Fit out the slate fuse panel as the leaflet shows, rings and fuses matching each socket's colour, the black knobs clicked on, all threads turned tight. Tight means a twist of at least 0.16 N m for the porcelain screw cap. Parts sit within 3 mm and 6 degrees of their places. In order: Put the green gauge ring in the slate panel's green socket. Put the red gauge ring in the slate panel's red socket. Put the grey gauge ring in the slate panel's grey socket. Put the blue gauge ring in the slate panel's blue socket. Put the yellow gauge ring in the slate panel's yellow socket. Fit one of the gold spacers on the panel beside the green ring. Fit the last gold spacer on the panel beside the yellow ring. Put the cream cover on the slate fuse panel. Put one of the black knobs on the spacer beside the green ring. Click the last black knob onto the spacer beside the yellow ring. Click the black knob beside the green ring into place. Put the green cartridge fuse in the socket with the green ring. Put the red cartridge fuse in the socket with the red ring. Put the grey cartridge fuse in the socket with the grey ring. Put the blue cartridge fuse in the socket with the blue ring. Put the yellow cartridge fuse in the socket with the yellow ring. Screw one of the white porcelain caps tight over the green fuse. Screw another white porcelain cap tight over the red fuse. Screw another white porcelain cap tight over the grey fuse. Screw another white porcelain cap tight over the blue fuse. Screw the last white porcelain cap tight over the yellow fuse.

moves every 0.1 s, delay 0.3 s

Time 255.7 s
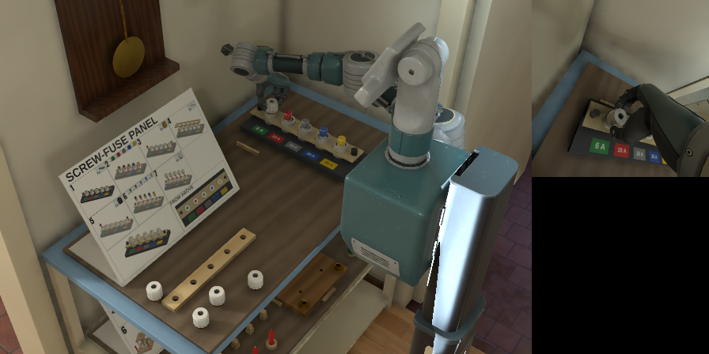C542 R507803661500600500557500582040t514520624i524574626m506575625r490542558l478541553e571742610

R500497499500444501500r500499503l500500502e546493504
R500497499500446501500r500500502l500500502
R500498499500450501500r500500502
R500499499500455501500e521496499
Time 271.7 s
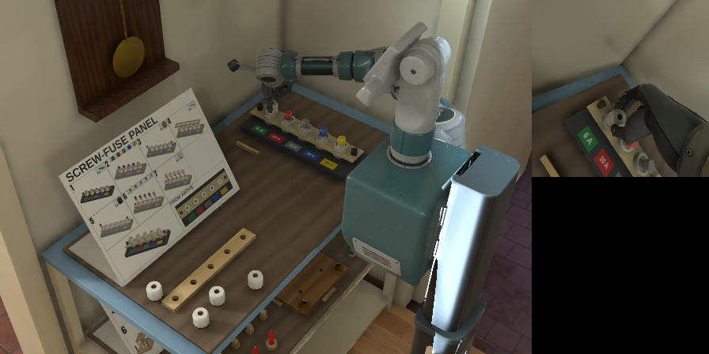C542 R507804661500600500539500592028t513525624i524567625m507568625r490540563l479539557e574743610

R500499498500529500500m500491497r500500497l500500498
R500499497500513499500m500492497l500500498
Rr500501497l500501498
hold
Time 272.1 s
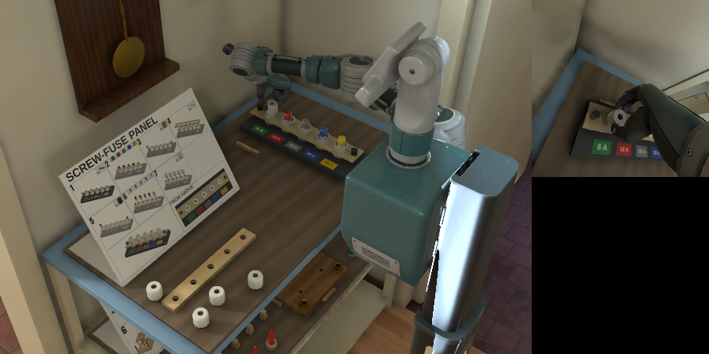C542 R507804661500600500588500548027t514526624i524567625m506568625r490540560l479540554e555745603

Rt503513497i499492498m500494498l500501499
Rr500501499l500501499
Rt503510498i499494499m500495499
R500499498500499500500t501504499i499498499m500498499
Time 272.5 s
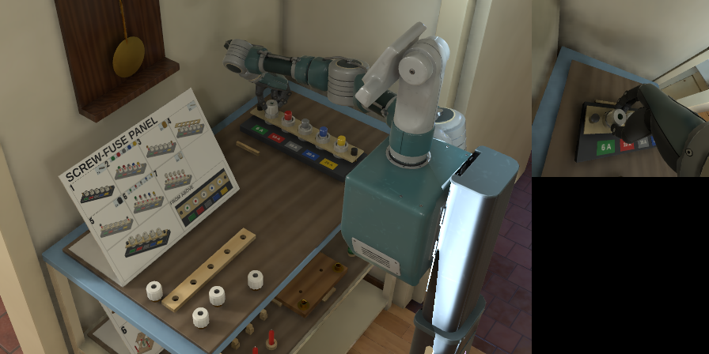C542 R507804661500600500589500546028t514525624i524567626m506568625r490542557l478541551e553745602

R500499498500498500500t500499500i499500500m500500499r500499500l500499501
R501499498i500501500m500501500
R501499498500497500500t500498500i500501500m500501500
R501498498500485500500t500498500i500502500m500502500e519497510
R501498499500469501500t500495500i500505500m500504500r500500501
R501497499500457501500i500505499m500505500r500499502l501499504
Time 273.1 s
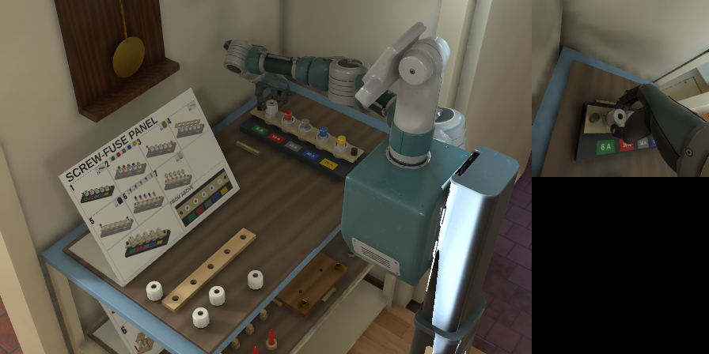C542 R507804661500600500588500548031t514524624i524569626m506570625r490541557l478541552e554745603

R501498499500452500500t501497500m500503500r500501505l501499503
R501498498500449500500i500501500r500500504e550494513
R501497498500448501500m501499500l500500502
R501497499500447501500r500500502
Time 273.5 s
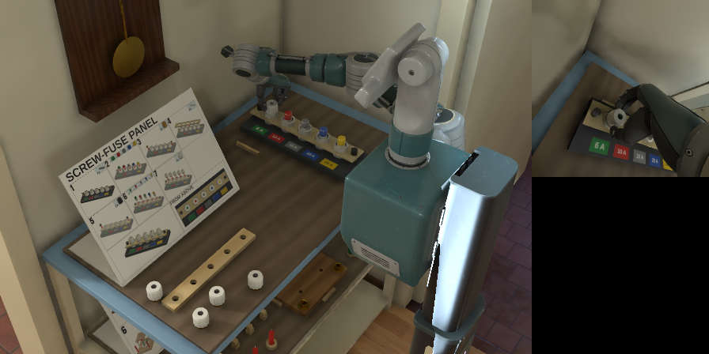C542 R506804661500600500551500586041t514519624i524575625m506575625r490540560l479540555e572743610

R500498499500447501500l500500502
R500499499500448501500r500500502l500500502e537494501
R500500499500448501500r500500502
R500499500500451501500l500500502e521494499
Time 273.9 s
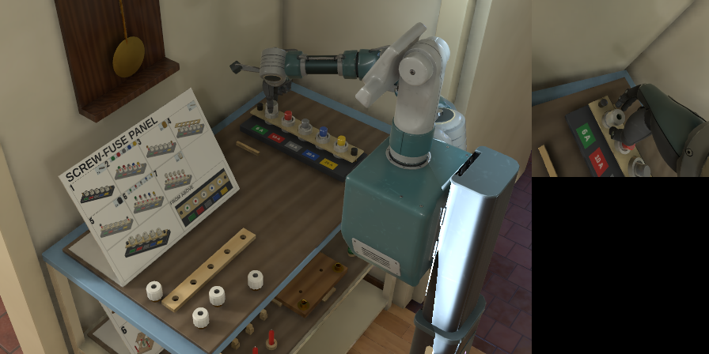C542 R507804661501600499481501598041t515519624i524575625m507575625r490541563l478539557e592741613

R500499500500457502500r500500502
R500499500500462502500l501500501
R500500500500464501500
R501500500500464501500
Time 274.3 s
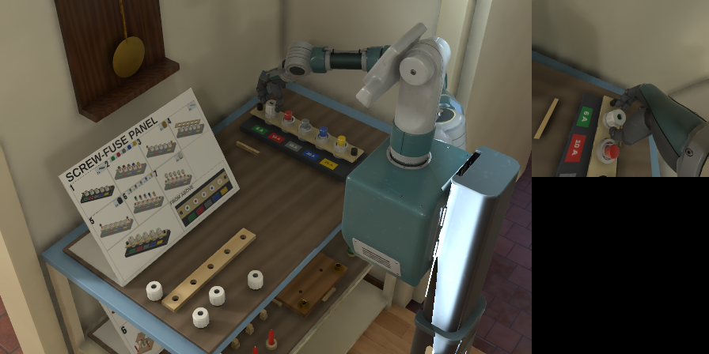C542 R507804660501600500424501565041t515519624i524575625m507575625r490541565l478539559e601739613

R500499499500464501500i500499500m500499500
R500501499500473501500t500506500i500493500m500494500
R500503498t500511500i500488500m500489500
R501503498t500511500i500495500m500493500
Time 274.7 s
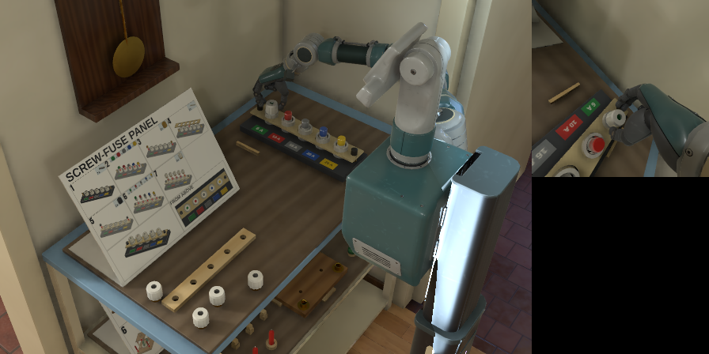C542 R507804661501600500402501521041t515519624i524575625m507574625r490541566l479539560e598742612

Rt500497500i500497500m500498500
Rt501508498i499495498m499496498r500500499l500500499
R500501499t502521494i498488497m499489496r500500497l500500497
R501500499500510500500t504533488i498484494m499485493e504495501
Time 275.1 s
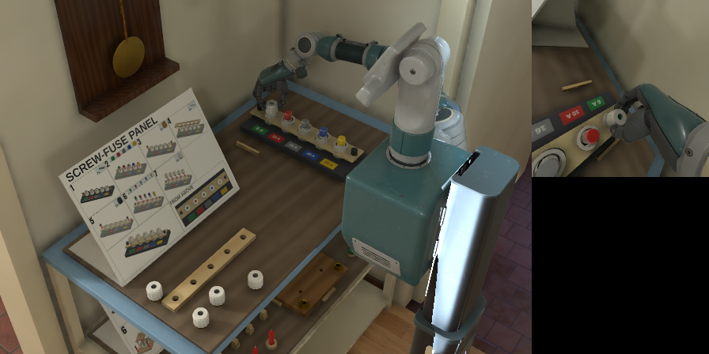C542 R507805661500600500400500510029t515524625i524568626m507568626r490541566l479539560e596744612

R501500499500523500500t504533488i498484495r499500497l501500497
R500500499501533500500t504533488i497483495m500485494r499500497
R500500498501536500500r500500497l500500498
R500500498500536499500r500500497l500500498e502500500
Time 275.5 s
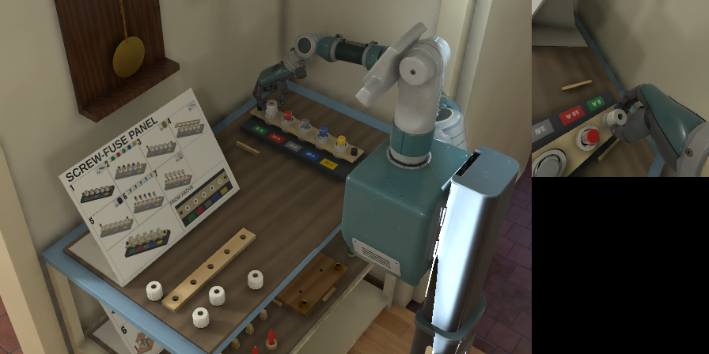C542 R507805661500600499402500518026t515525624i524566625m506566625r491541563l479539557e598742612

R500501498499536500500e498511499
R500500499500529500500r500501497l500501498
R500500499501516500500
hold
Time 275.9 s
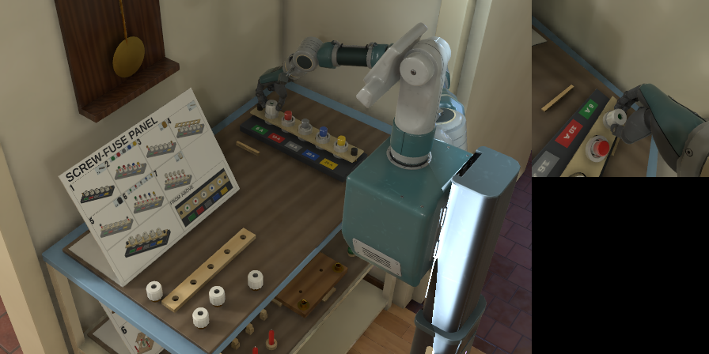C542 R507805661500600500425500566026t514525624i524566626m507566625r490540559l479540554e601741612

Rm499485494r500501499l500501498
hold
R500500499500503500500t504531489i498484495r499501499l500501499e498507499
R500500498499521500500e491514498
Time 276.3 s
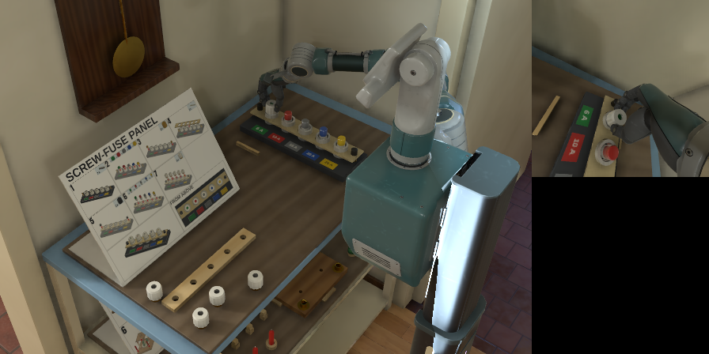C542 R507805661500600500435500576026t514525624i524566626m507566625r490542557l478541551e600742612

R500501498499540500500t504530490m499486495r500501499
R500500498500535500500i497485495
R500500498501517499500t504529490m499487495
hold
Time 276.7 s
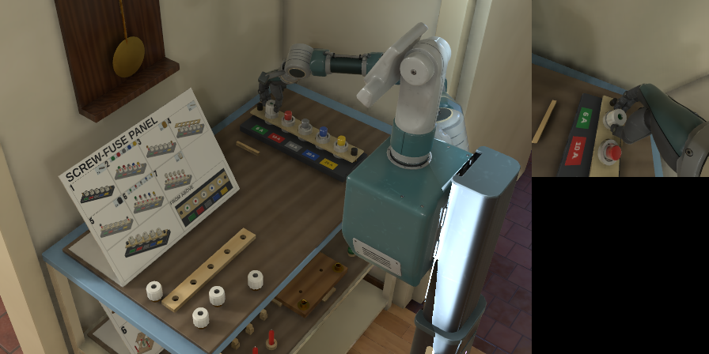C542 R507805661499600499464500593026t514525624i524565625m506566625r490543556l478542551e597746612

hold
R500501499500522500500
R500501499500541500500
R500500498500536500500
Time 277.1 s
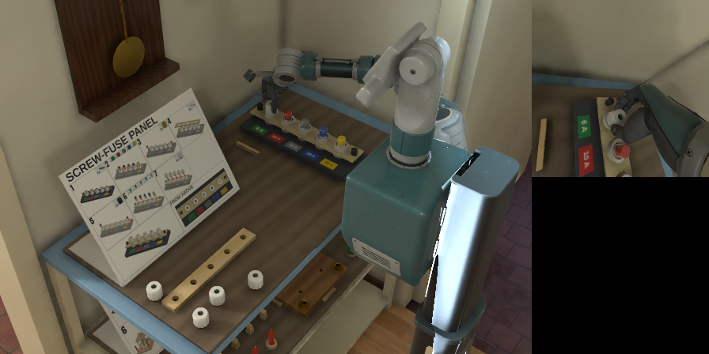C542 R507805661500600500472500596026t514525624i524566626m505566625r490543556l478542551e594746612

hold
R500500498
R500500498500501499500
hold
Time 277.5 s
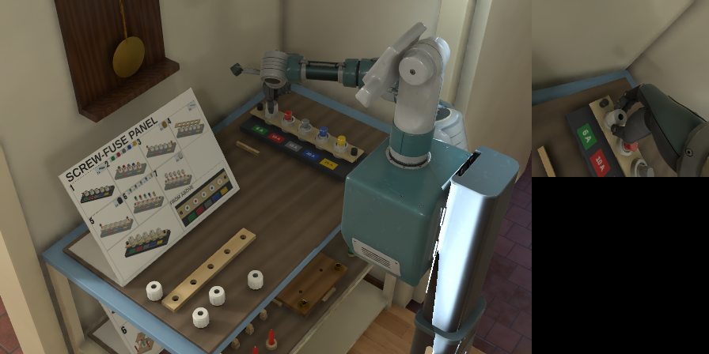C542 R507805661499600500511500599026t514525624i524566625m505566625r490543556l478542551e585749611

hold
hold
R500500498500522500500
R500501498500541500500e457503493
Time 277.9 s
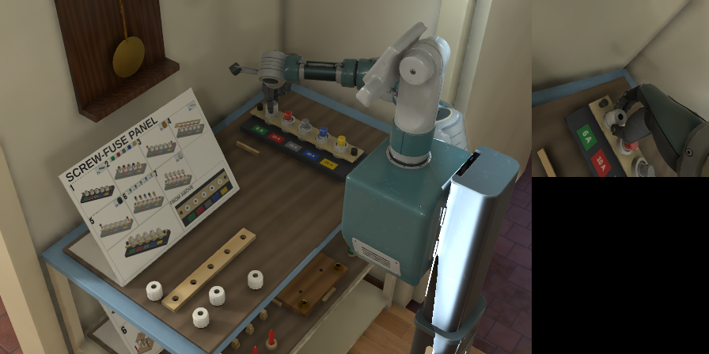C542 R507805661500600500512500599026t514525624i524566625m505566625r490543556l478542551e584749611

R500501498500536500500
Rt510528490m500485494
R502500497t515528491m500483493
hold
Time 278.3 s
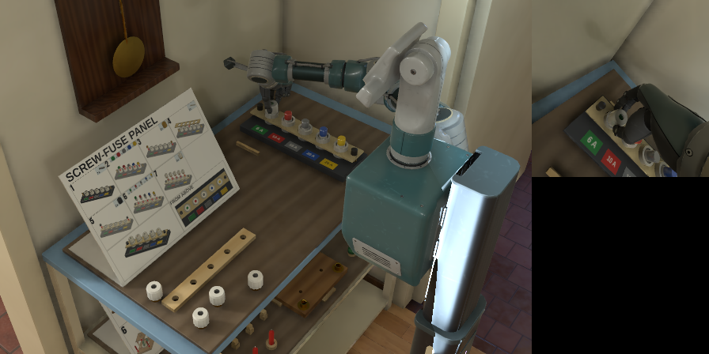C542 R506806661500600500547500588025t506526623i524565625m506568625r490543556l478542551e574749609

Rt516529490i497485495
Rt508515497i498492498m499491497
Rt499500500i499500500m499500500
Rt500499500i500501500m499501500
Rt500499500i500501500m500501500
Rt500498500i500501500m500501500
Rt500497500i500502500m500502500
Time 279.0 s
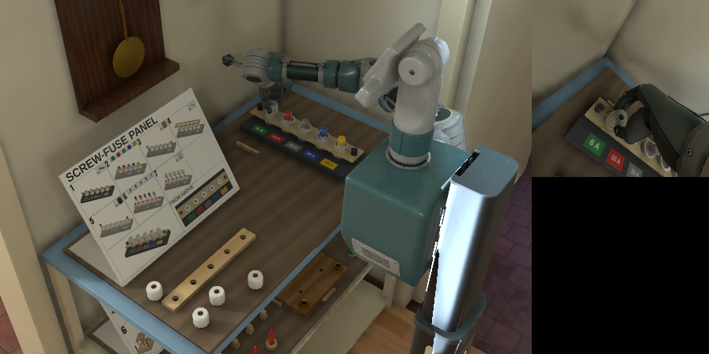C542 R506806661500600500549500587029t506525623i525567626m507570626r490543556l478542551e573749609

Rt503494500i499508499m500507499r500499504l500499503
Rt506495501i499508500m500506500
Rt506497501i499505500m500502500r500497504l501498506
Rt505500501i500501500r500499505l500499503
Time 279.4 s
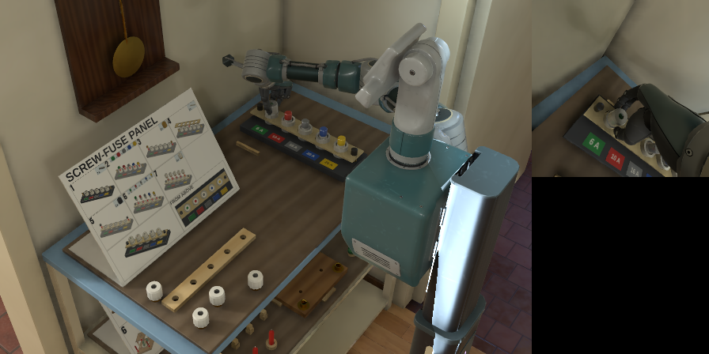C542 R506806661500600500550500587039t508520623i524573625m507575625r490542558l478541553e573749609

Ri500499500r500499505l500500503
Rr500500504l500500502
Rt501500500
Rr500500501l501500501
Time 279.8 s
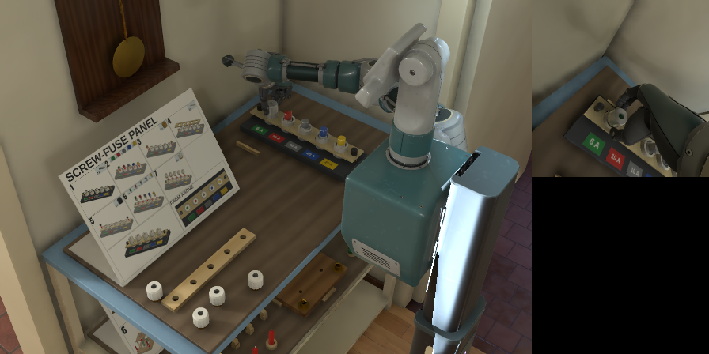C542 R506806661500600500550500587042t514519625i524575625m507575625r490540564l478540557e573749609

Rl501500501
R501497499
R501488499l500499501
R499479496
R495473484500495500500
R490474470500489500500
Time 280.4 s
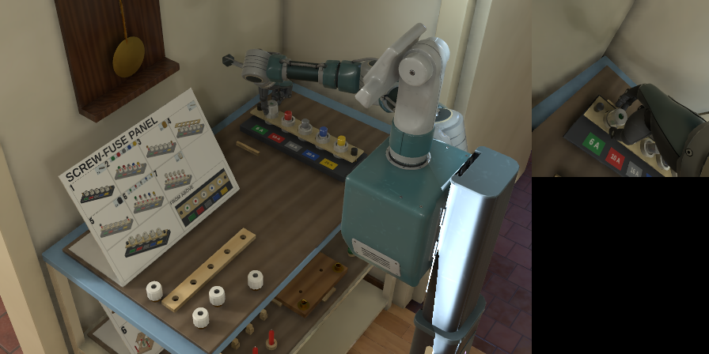C542 R507803661500600500550500587042t515519625i524575625m507575625r490540566l479539559e573749609

R487481457500483500500
R486490448500480500500e513499502
R488498443500479499500e511502501
R490501441500479500500t500499500i500501500m499501500e509502501
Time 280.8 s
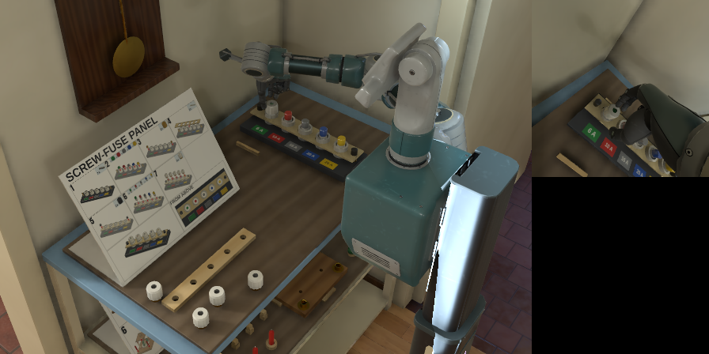C542 R503794648500600500534500594042t515519625i524575625m507575625r490540566l478539560e577747610

R492503439499479500500
R493502438499479500500m500501500
R495502438499479499500
R496503438500479499500t500499500
